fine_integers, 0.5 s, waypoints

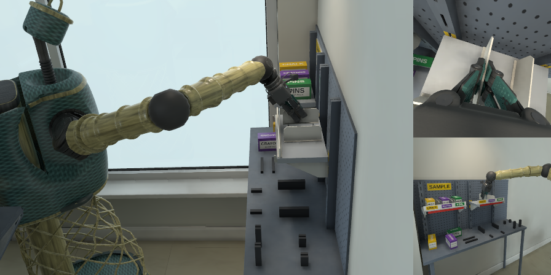R 844 -472 1116, 49 -29 -82, -49 -87 1, 2. Base. Camera -29 -1779 1898, 32 82 -48, 91 -40 -9
84388,-47170,111604,27553,-7238,8646,225,0,0,0

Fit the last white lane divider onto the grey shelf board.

84319,-47172,110554,27549,-7235,8649,0,-5,0,-3
